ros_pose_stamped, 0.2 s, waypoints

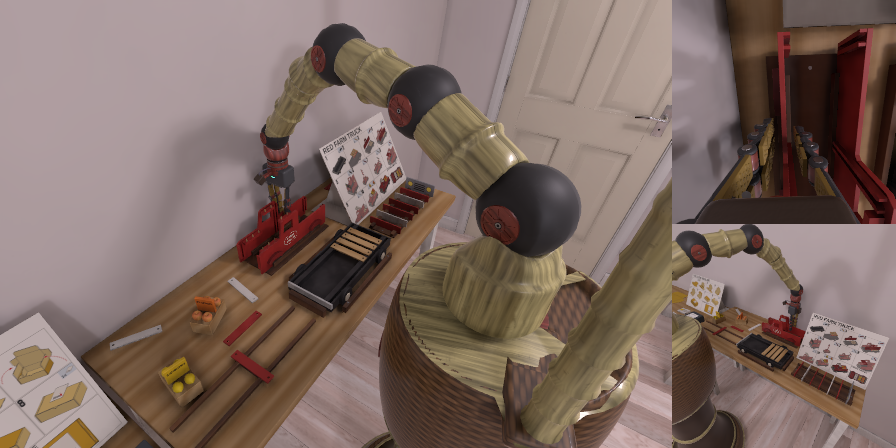R 641 -433 75, 0 0 -100, -96 27 1, 26. Base. Camera 156 475 799, 25 -76 -60, -95 -32 1
pose: {position: {x: 0.6407, y: -0.4329, z: 0.0754}, orientation: {x: 0.606, y: -0.796, z: -0.003, w: 0.001}}
gripper: {position: 0.0264}
base: {forward: 0.0000, left: 0.0000, turn_left: 0.000}

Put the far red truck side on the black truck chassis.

pose: {position: {x: 0.6408, y: -0.4326, z: 0.0758}, orientation: {x: 0.606, y: -0.796, z: -0.002, w: 0.001}}
gripper: {position: 0.0004}
base: {forward: 0.0005, left: 0.0000, turn_left: 0.000}
